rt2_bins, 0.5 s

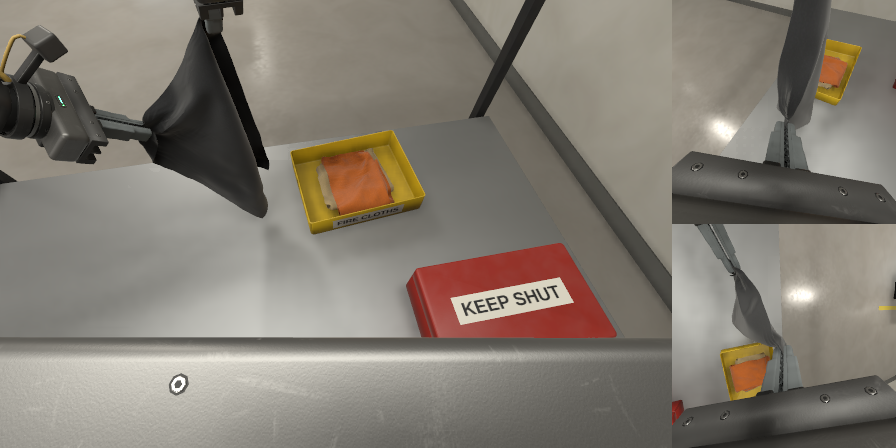R 545 163 452, 38 28 -88, 81 35 47, 2. L 472 307 327, 52 -41 -75, -80 -53 -27, 3. Base. Head 0 61. Camera 116 1 672, 48 0 -87, 0 -100 0

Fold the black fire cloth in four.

0 125 133 139 124 125 124 255 135 106 109 74 117 123 255 128 128 128 128 128
